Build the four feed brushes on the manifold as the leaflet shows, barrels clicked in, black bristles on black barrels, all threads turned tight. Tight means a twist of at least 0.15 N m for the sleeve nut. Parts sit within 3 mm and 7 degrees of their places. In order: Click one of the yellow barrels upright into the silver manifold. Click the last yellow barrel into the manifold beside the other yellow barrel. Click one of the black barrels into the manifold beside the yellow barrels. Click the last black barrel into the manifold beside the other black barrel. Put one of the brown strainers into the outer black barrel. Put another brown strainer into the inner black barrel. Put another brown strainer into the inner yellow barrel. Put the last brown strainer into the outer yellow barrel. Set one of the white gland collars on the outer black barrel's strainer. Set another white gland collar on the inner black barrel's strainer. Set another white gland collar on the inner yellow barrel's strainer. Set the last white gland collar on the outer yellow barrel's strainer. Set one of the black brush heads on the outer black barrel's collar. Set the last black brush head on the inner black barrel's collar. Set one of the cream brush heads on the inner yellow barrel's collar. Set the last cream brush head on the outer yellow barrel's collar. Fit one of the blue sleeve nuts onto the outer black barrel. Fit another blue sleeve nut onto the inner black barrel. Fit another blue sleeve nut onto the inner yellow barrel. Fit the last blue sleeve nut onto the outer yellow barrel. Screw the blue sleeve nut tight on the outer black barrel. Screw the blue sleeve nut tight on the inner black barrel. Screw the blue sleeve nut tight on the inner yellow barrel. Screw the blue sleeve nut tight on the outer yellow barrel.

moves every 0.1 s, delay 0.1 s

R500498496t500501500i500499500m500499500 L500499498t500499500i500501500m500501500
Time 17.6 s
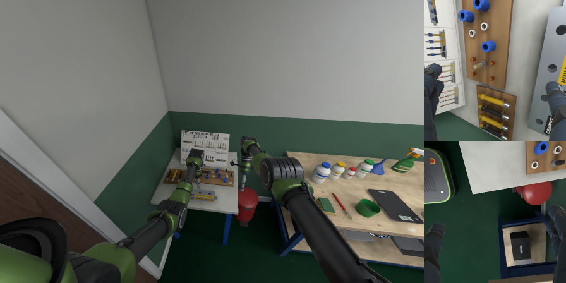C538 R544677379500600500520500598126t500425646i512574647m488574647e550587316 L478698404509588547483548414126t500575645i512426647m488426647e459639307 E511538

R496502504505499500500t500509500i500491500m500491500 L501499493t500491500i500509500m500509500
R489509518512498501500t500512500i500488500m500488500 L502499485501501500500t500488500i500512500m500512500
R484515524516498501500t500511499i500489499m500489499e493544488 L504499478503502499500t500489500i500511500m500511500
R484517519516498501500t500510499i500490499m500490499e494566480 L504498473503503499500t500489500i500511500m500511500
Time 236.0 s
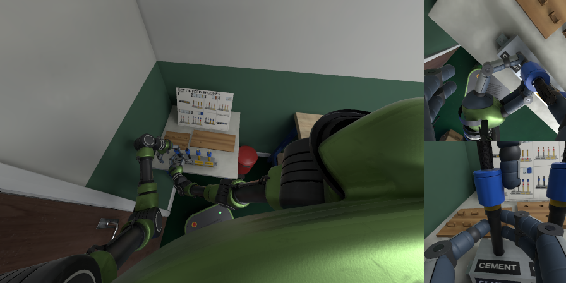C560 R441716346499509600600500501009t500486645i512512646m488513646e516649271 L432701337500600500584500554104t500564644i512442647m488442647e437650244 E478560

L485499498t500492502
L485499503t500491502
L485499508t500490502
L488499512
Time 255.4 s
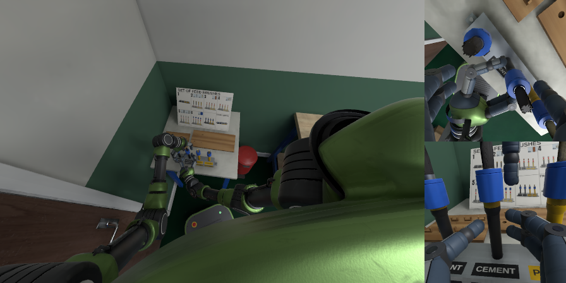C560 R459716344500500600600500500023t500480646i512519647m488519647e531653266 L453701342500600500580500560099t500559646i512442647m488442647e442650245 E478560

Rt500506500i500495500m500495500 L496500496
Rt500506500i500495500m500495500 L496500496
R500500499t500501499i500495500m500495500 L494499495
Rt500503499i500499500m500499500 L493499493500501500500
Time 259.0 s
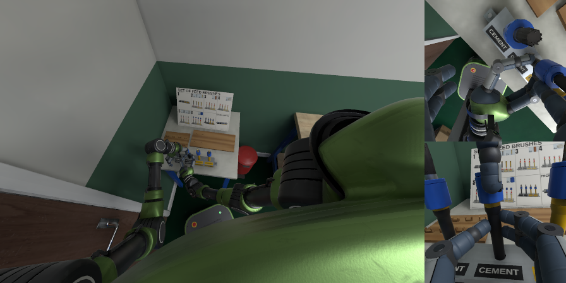C560 R458716345500500600600500500009t500487645i512513646m488513646e530653267 L445701334501600500581500558095t500554646i512442647m488442647e440652239 E478560

L495499517t500502500
L501499515t500505500
L506499513t500507499
L510499511t500509499
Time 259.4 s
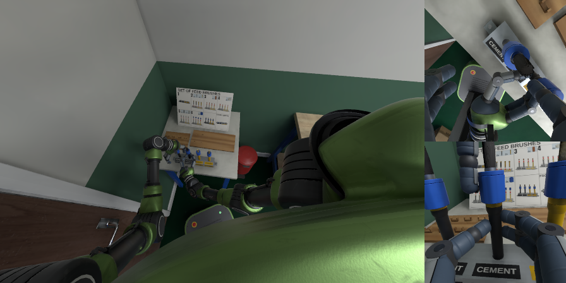C560 R459716344500500600600500500009t500487645i512514646m488513646e531653267 L443701339500600500580500560091t500550647i512442647m488442647e440651243 E478560

L513499507t500511498
L515499503t500511498
L516499497t500510498
L515499493
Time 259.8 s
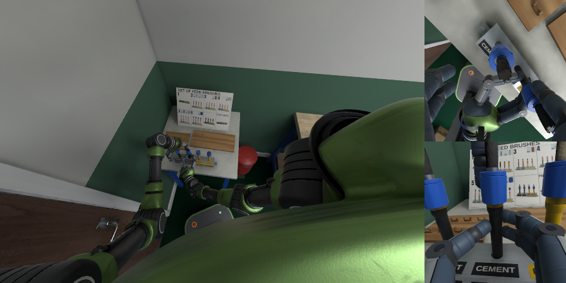C560 R459716344500500600600500500009t500488644i512514646m488513646e530653266 L446701341500600500580500560099t500559645i512442647m488442647e440650245 E478560

L511500493t500504499
L506500495t500501500
Lt500498501
Lt500497501
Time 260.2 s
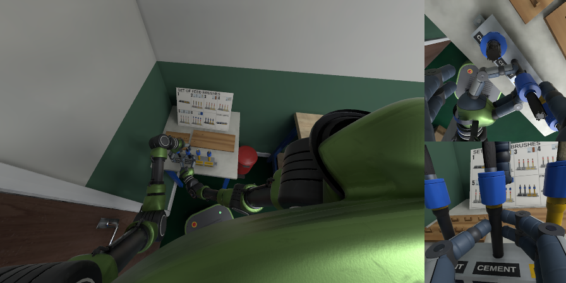C560 R458716344500499600600500500009t500487644i512514646m488513646e530653267 L450701340500600500580500560105t500565644i512442647m488442647e441651243 E478560

Lt500496501
Rt500529483 Lt500495501
L501499496t500495501
R500501500 L503499492t500495501
L503500487t500494501
R500500501 L502500485
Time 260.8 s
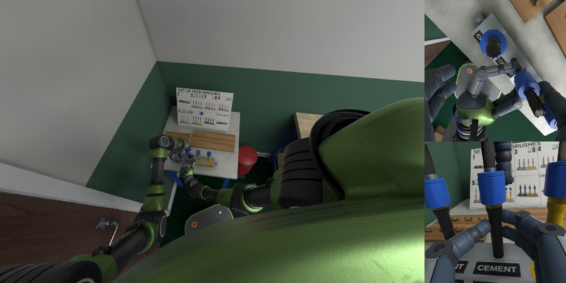C560 R458716344500499600600500500009t500487645i512513646m488513646e530653267 L450701339500600500580500560103t500563645i512442647m488442647e441651241 E478560

L498500485t500493501
L494500487t500493501
R501501501 L490500490t500492502
L487499494
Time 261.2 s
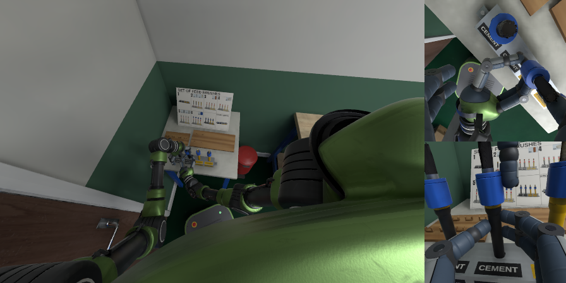C560 R458716344500500600600500500009t500487645i512513645m488513646e530653267 L450701334500600500580500560101t500561645i512442647m488442647e441652238 E478560

L485499499t500493501
L485499504
L486499509t500497500
Rm500473485 L488499513t500500499
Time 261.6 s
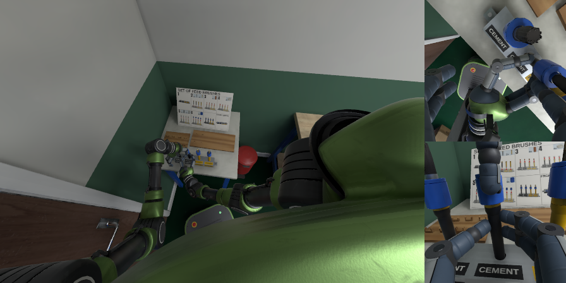C560 R458716345500500600600500500009t500487645i512513646m488513646e529653267 L445701334500600500581500559094t500553646i512442647m488442647e440652239 E478560

L493499515t500503500
L498499516t500506500
L503499514t500508500
L507499513t500510499
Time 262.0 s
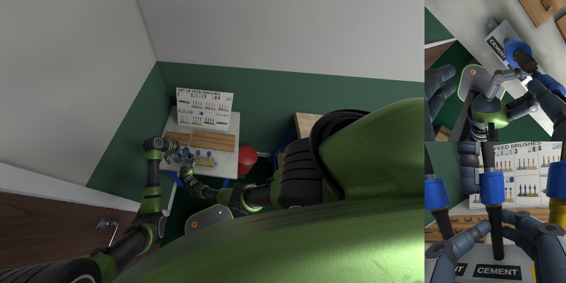C560 R458716345500500600600500500009t500487644i512513646m488513646e530653267 L443701338500600500580500560091t500551647i512442647m488442647e440651243 E478560

L511499510t500512498
Rt500528485i500473486 L515499506t500513498
L517499500t500512498
L517499495t500511498
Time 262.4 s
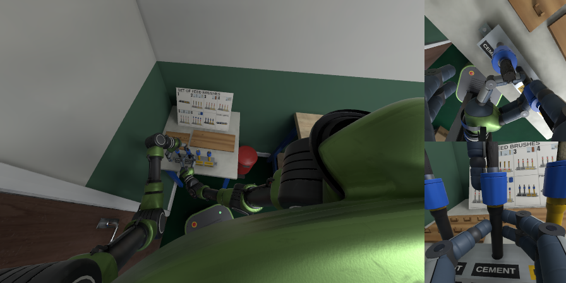C560 R459716344501500600600500499009t500488644i512514646m488514646e530653267 L445701342500600500580500561098t500558646i512442647m488442647e440650245 E478560

L514499490
L511499487t500502499
L507499486t500499500
L503500485t500495501
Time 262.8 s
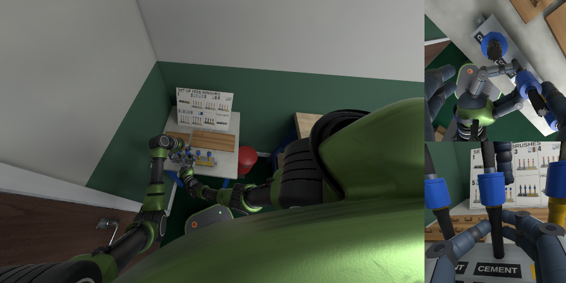C560 R458716344500500600600500500009t500487645i512514646m488514646e530653267 L450701339500600500580500560107t500566644i512442647m488442647e441651241 E478560

L499499486t500494501
L494500487t500493501
L488500488t500493501
L479500488t500493501
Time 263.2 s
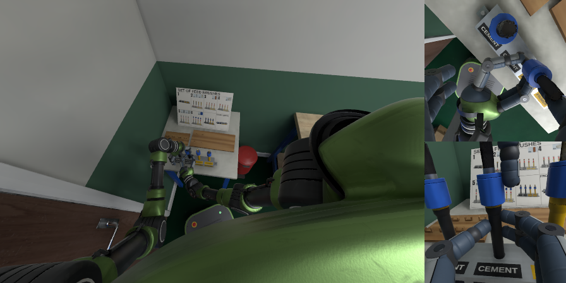C560 R458716344500500600600500500009t500487645i512513646m488513646e529653267 L450701334500600500580500560103t500563645i512442647m488442647e441652238 E478560

L474500494t500493501
L473499507
Rt500529484m500472484 L481499521
L493499530t500502500
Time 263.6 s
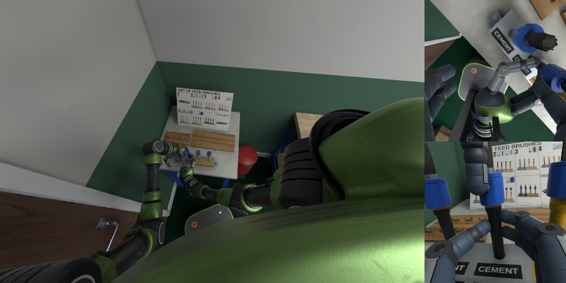C560 R458716345500500600600500500009t500487645i512513646m488513646e530653267 L442701334500600500580500560096t500556646i512442647m488442647e440652240 E478560

L507499530t500503500
L520499525
L529499513t500502500
L533499500
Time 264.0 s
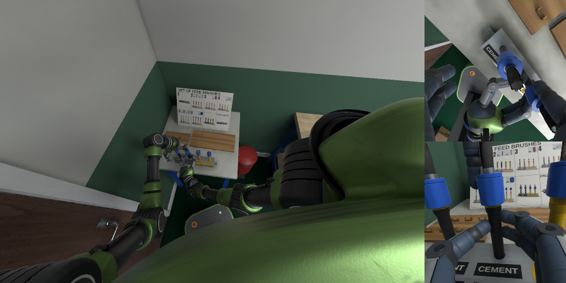C560 R458716344500500600600500500009t500487645i512513646m488513646e530653267 L444701343500600500580500560099t500558646i512442647m488442647e440650247 E478560

L528499492
hold
hold
L503500498
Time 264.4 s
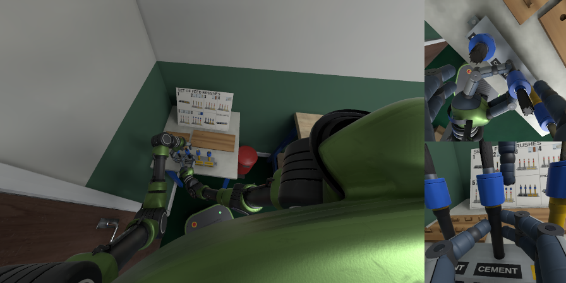C560 R458716344500500600600500500009t500487645i512513646m488513646e530653267 L452701342500600500580500560099t500559646i512442647m488442647e441650245 E478560

L501500499
hold
Lt500496500i500504500m500503500
L502499500t500489500i500511500m500511500
L503499502t500488500i500512500m500511500
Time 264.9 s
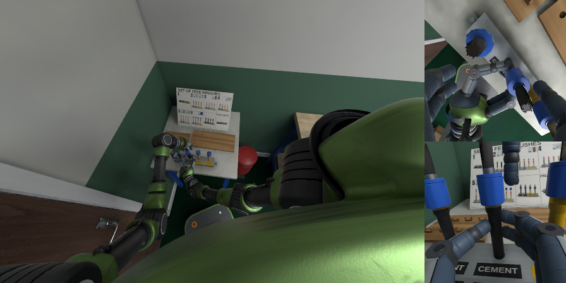C560 R458716344500500600600500500009t500487645i512513646m488513646e530653267 L452701342500600500580500560091t500555646i512446647m488446647e442650245 E478560

L505499503t500489500i500512500m500511500
L505500503t500489500i500512500m500512500
L505500503t500488500i500512500m500512500
L505499503t500501500i500512500m500512500
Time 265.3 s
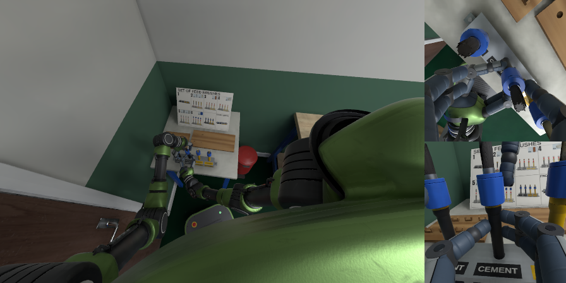C560 R458716344500500600600500500009t500487645i512513646m488513646e530653267 L454701343500600500580500560063t500542646i512461647m488461647e442650246 E478560

L504499502501500499500i500512500m500512500
L504499502i500512500m500512500
L504500502t500493499i500501499m500501499
L504500503t500479497i500507498m500507498
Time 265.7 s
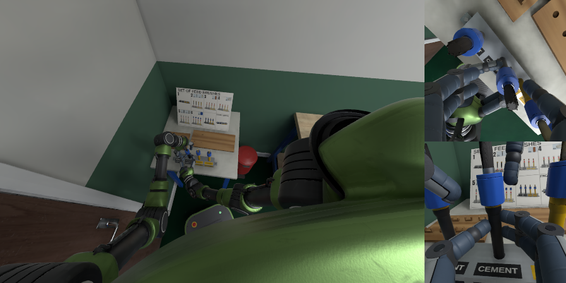C560 R458716344500500600600500500009t500487645i512513646m488513646e530653267 L455701344501600501580499560053t500543646i512474647m488473647e442650247 E478560

L504499503t500494500i500503500m500504500
L504499502t500493501
L503499502t500493499i500504499m500504499
L503499501t500477493i500515495m500515495
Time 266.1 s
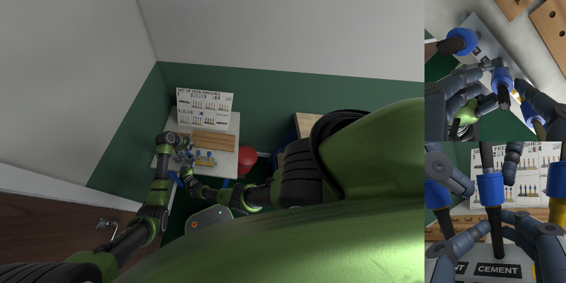C560 R458716344500500600600500500009t500487645i512513646m488513646e530653267 L456701345501600501580499560036t500530645i512477646m488477646e442650248 E478560

L503499502t500498500i500499500m500500501
L503499501500499500500t500494499i500503500m500503500
L502499501501493499500t500502503i500492503m500493503
L503499501501486499500i500495502m500495501
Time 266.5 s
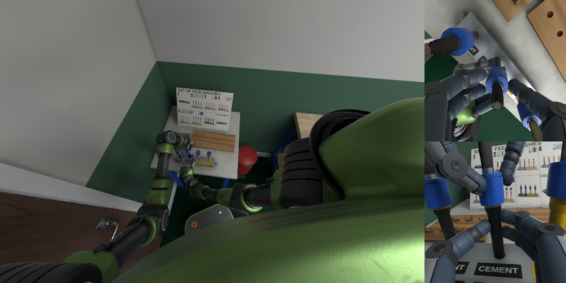C560 R458716344500500600600500500009t500487645i512513646m488513646e530653267 L457701346501600501579499561025t500523644i512481645m488481646e443649248 E478560

L503499501501478499500
L503499501500473500500
L502500500500470500500t500500499
L501500500501469500500
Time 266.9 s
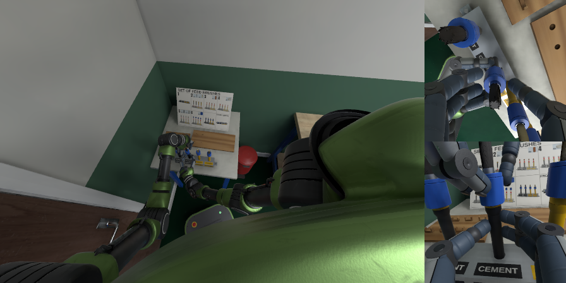C560 R458716344500500600600500500009t500487645i512513646m488513646e530653267 L458701346501600501559498581031t500525646i512476647m488477647e444650245 E478560

L501500500501472500500
L501499501501476500500
L501499501501484500500
L501499500
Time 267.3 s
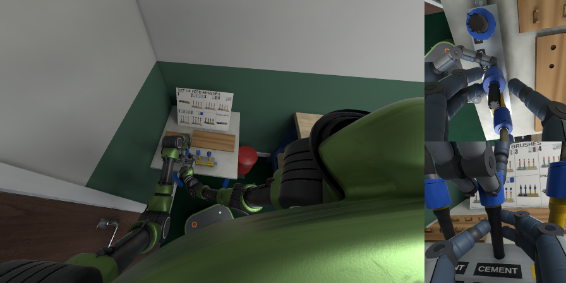C560 R458716344500500600600500500009t500487645i512513646m488513646e530653267 L458701347501600502534497594031t500525645i512476647m488476647e445651243 E478560

hold
hold
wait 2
Lt500496500i500506500m500505500
hold
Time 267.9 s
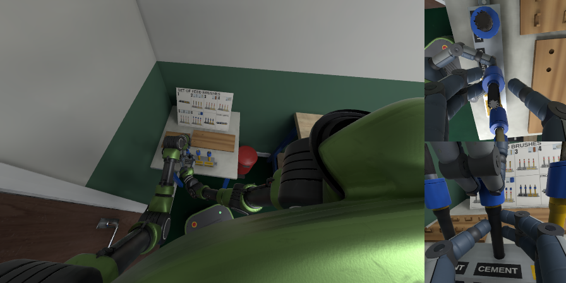C560 R458716344500500600600500500009t500487645i512513646m488513646e530653267 L458701347501600503532497595031t500525645i512477647m488477647e445651243 E478560

Rt500528485m500471483 L500500499500501500500t500496500i500506499m500505500
Lt500496500i500501499m500505500
L500500499500501500500t500496500m500505500
L500500499500503500500t500501500m500502500
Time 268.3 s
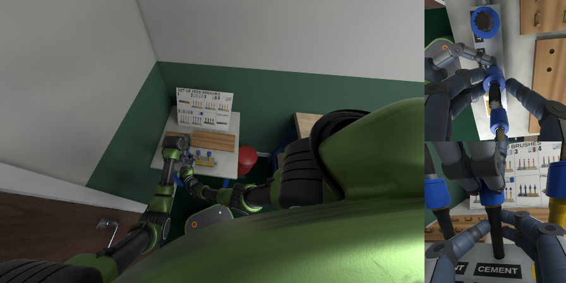C560 R458716344500500600600500500009t500487645i512513646m488513646e530653267 L458701347501600503532497595022t500520645i512480647m488482647e445651243 E478560

L500500499500510500500t500493498i500508498m500506498
L501501499500519500500t500485494i500514496m500511495
L501501500500530500500t500486495i500512497m500510496
L501501500500539500500t500485494i500512496m500511496
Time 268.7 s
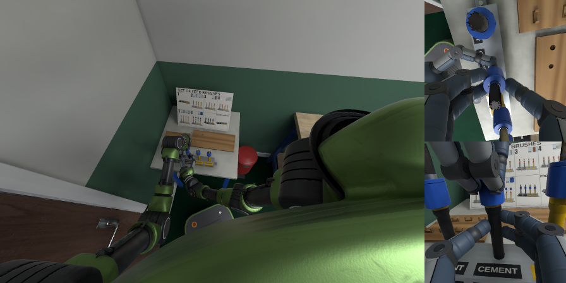C560 R458716344500500600600500500009t500487645i512513646m488513646e530653267 L458701347501600502544497590018t500519645i512482646m488484646e444651244 E478560

L500500499500546500500i500513496
L500500500500549500500t500483493i500515495m500513495
L500500500500546499500t500481492i500517494m500514495
L501500500500539499500t500480491i500518493m500516494
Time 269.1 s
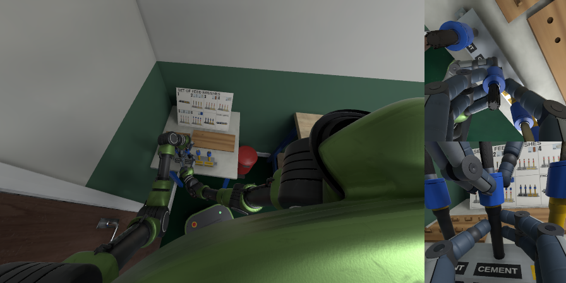C560 R458716344500500600600500500009t500487645i512513646m488513646e530653267 L458701347501600501582498557017t500518644i512482646m488484646e442649251 E478560

L501500500500526499500
hold
hold
L500500499500502500500
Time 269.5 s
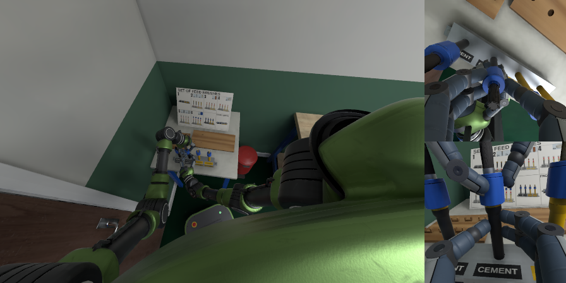C560 R458716344500500600600500500009t500487645i512513646m488513646e530653267 L458701346502600501595498532017t500517644i512482646m488485646e442647254 E478560

hold
hold
Lt500490496i500509497m500508497
L500500499500498500500t500499500i500501500m500501500
L500499500500490500500t500501500i500499500m500499500
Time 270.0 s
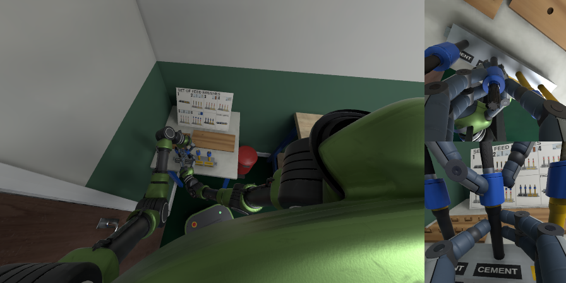C560 R458716344500500600600500500009t500487645i512513646m488513646e530653267 L458701346502600500595498533019t500519644i512481647m488484646e442647254 E478560

L500498500500481500500t500502500i500497500m500497500
L500498500501475500500t500503500i500497500m500497500
L501498499501473500500
L500499499501480500500
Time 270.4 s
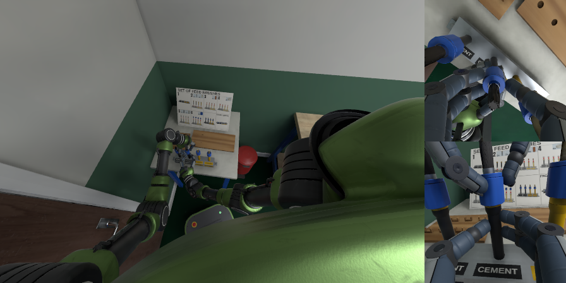C560 R458716344500500600600500500009t500487645i512513646m488513646e530653267 L458701347502600501585498553025t500522645i512478647m488481646e442649250 E478560

Lt500499500m500498500
Lt500501500m500497500
Lm500497500
Lt500502501i500499500
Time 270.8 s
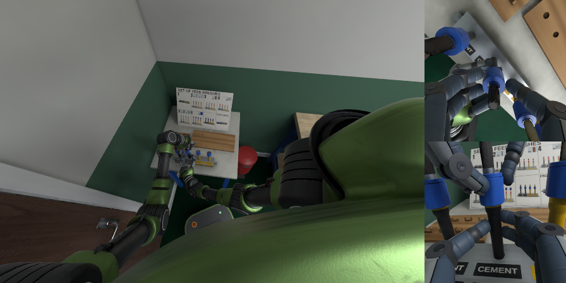C560 R458716344500500600600500500009t500487645i512513646m488513646e530653267 L458701347502600502579497561029t500523645i512477647m488477646e443649248 E478560

L501499499
Lt500497501i500505500m500505500
Lt500495500m500505500
L500500499500501500500t500495500i500505500
Lt500495500i500501500m500505500
L500500499500502500500t500496499i500504499m500503499
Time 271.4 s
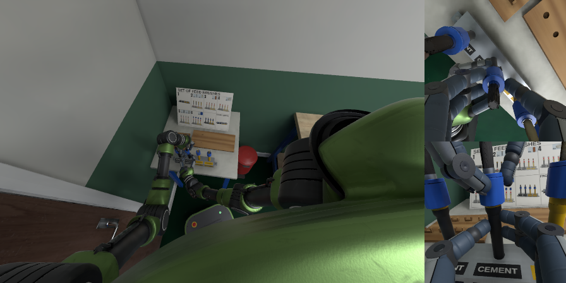C560 R458716344500500600600500500009t500487645i512513646m488513646e530653267 L458701347502600502579498561021t500519646i512480647m488481647e443649249 E478560

Lt500488495i500511496m500509497
L500500499500505500500t500481491i500517494m500515494
L500501499500512500500t500485493i500513495m500512495
L500501499500522500500i500513495
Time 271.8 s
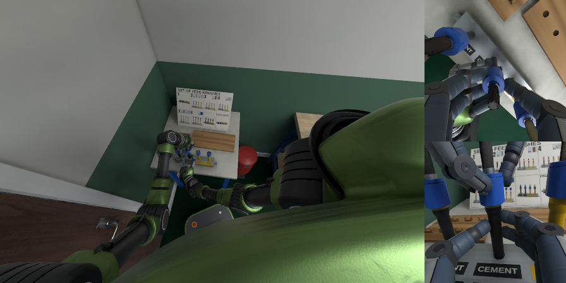C560 R458716344500500600600500500009t500487645i512513646m488513646e530653267 L458701347502600501582498558018t500517645i512481646m488483646e443649249 E478560

L500501499500532500500t500484493i500515494m500513495
L500500500500538500500t500481492i500517494m500514495
L500500500500541499500t500479490i500518493m500516494
L501500500500539499500
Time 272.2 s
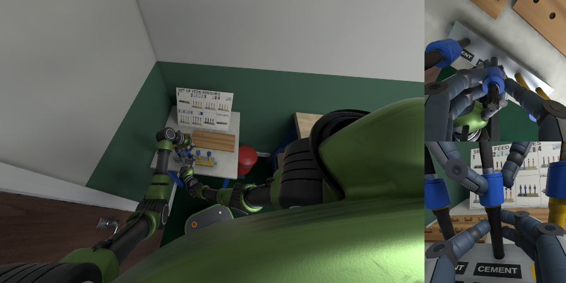C560 R458716344500500600600500500009t500486645i512512645m488513646e530653267 L458701347502600501596498527018t500517644i512482646m488483646e442646256 E478560

L501500499500534499500
Rt500530484i500476488 L501500499500525500500t500480491
L501500499500515500500
hold
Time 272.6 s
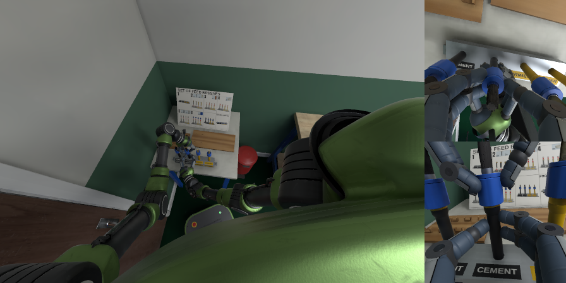C560 R458716344501500600600500499009t500485646i512511645m488511644e530653267 L458701346502600500600498492017t500517644i512481646m488483646e441644261 E478560

hold
Rt500532482i500478489m500474485
hold
Rt500525488i500483493m500480490
Rt500509497i500494498m500493497 L501500499500502500500
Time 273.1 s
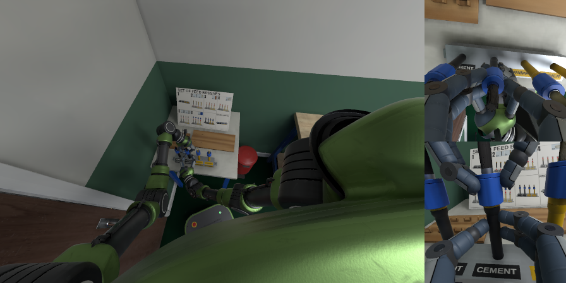C560 R458716345501500600600500499009t500485646i512511644m488511644e530653267 L458701346502600500599498489017t500517644i512481646m488483646e441644262 E478560

Rt500499500i500501500m500501500 L501500498500503500500
Rt500498500i500502500m500502500 L501500497500504499500
Rt500497499i500503500m500502500 L501500497500506499500
Rt500496499i500503500m500503500 L501500497500508500500
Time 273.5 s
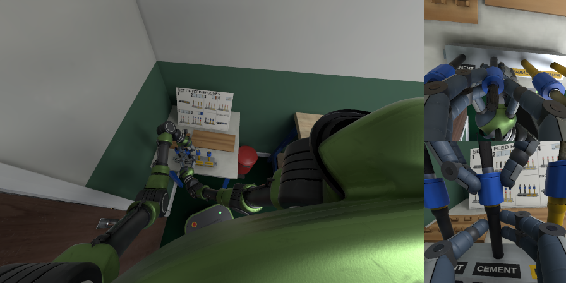C560 R458716344500500600600500500014t500483647i512514645m488514645e530653267 L459701346502600500599498486017t500517644i512481646m488483646e442643262 E478560

Rt500494500i500507501m500507501 L501500498500510500500
Rt500496500i500508502m500508502 L501500499500508500500
Ri500505501
Ri500501501m500501501
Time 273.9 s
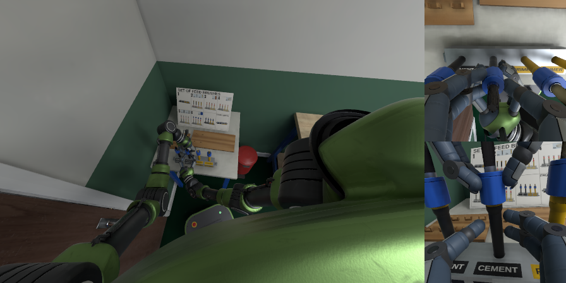C560 R458716344500500600600500500026t500478646i512521646m488521646e530653267 L459701346502600500597498477017t500517644i512482646m488483646e442643263 E478560

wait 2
Rt500501500 Lt500490496i500510497m500508497
R500499498 Lt500499500i500501500m500501500
R501499491 Lt500501500i500499500m500499500
R501499482 L501499499t500502500i500497500m500497500
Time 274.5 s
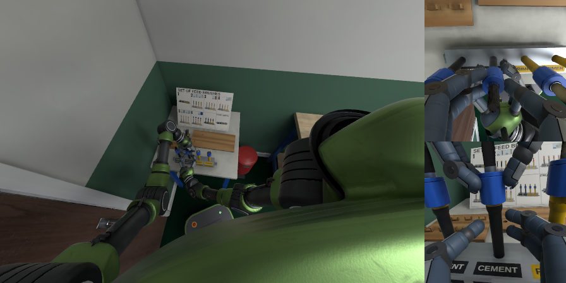C560 R458716344500500600600500500026t500478646i512521647m488521647e530653266 L459701346502600500597498476020t500519645i512481646m488482646e442643264 E478560

R506499472500499501500 L501494499t500503500i500496500m500496500
R515499467 L500487498500501500500t500508500i500492500m500491500
R532499471500498501500 L500477499t500517500i500484500m500483500
R546499482 L501470499500500500500t500523500i500478500m500477500
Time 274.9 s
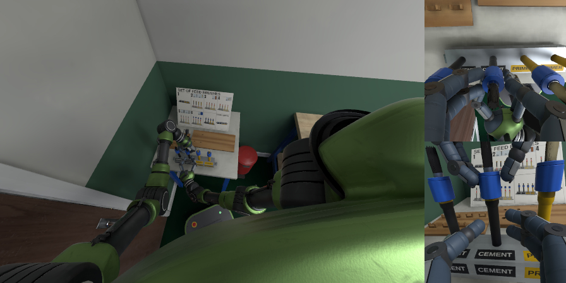C560 R461716335499500600600500501026t500478646i512521647m488521647e538654263 L459699345502600500597498476032t500525645i512474646m488476646e442643263 E478560

R547499500 L502463499502496501500t500527500i500474500m500474500
R538498515 L504460499504491503500t500524500i500477500m500477500
R523498523501501500500 L507466497505482503500t500515500m500485500
R510499524500502499500 L510477494504474502500
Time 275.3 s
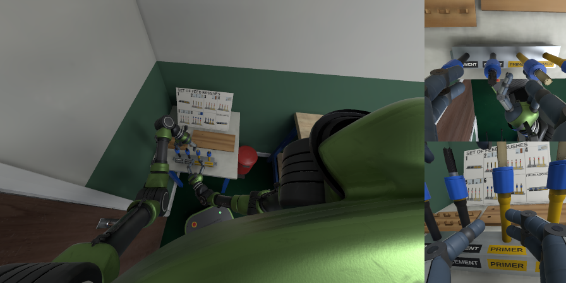C560 R474716336498500600600501502026t500478646i512521647m488521647e549654259 L459687346500600502598500481091t500555645i512446647m488447647e442644261 E478560

R503500517500502499500 L514489491504469501500
L518497489503467501500
R500499503 L523503487501466501500m500499500
L525509485498467500500
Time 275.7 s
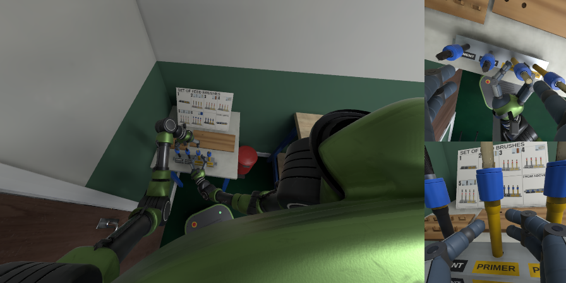C560 R476716341500500600600500500026t500478646i512521647m488521647e548654259 L464684343497600506599502516099t500558645i512442647m488443647e445648252 E478560

L521519488497469498500
L513529491497473497500
L506534495498478496500
L501533497499484497500
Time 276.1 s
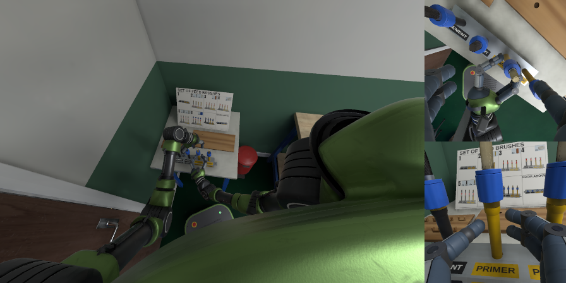C560 R476716342500500600600500500026t500478646i512521647m488521647e547654260 L470691340497600501588502548099t500558645i512442647m488442647e445650246 E478560

L499529498499489498500
L499523498500493499500
L500514498
hold
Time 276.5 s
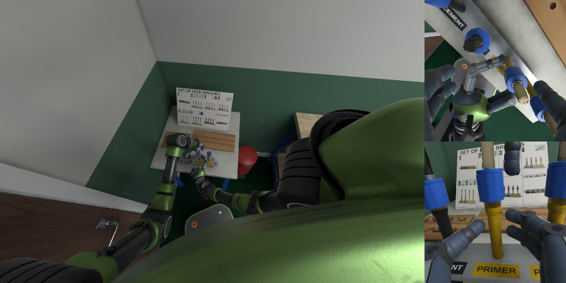C560 R476716342500500600600500500026t500478646i512521647m488521647e548654259 L470700340500600500581500559099t500558645i512442647m488442647e446651244 E478560

L500502499
hold
R500500499
hold
